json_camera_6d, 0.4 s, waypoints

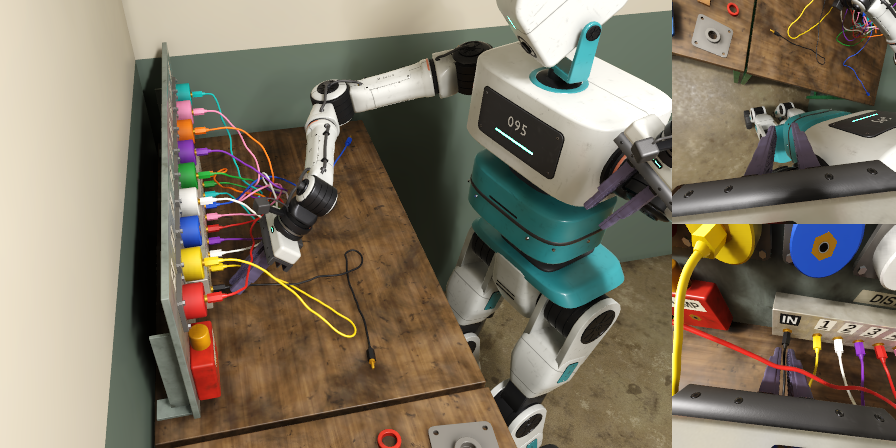R -198 121 1223, -63 67 39, -22 -63 74, 11. L 422 -20 963, -23 47 85, -48 -82 32, 28. Base. Camera 953, 0 -76 -65
{"right": {"position": [-0.198, 0.121, 1.223], "rotation": [-0.745, -0.385, -0.545, -0.216, -0.634, 0.743], "gripper": 0.011}, "left": {"position": [0.422, -0.020, 0.963], "rotation": [-0.845, 0.337, -0.414, -0.482, -0.815, 0.320], "gripper": 0.028}, "base": [0.000, 0.000, 0.000]}

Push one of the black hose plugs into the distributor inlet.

{"right": {"position": [-0.204, 0.122, 1.222], "rotation": [-0.745, -0.386, -0.544, -0.216, -0.633, 0.744], "gripper": 0.008}, "left": {"position": [0.422, -0.020, 0.963], "rotation": [-0.846, 0.337, -0.414, -0.482, -0.815, 0.320], "gripper": 0.029}, "base": [0.000, 0.000, 0.000]}
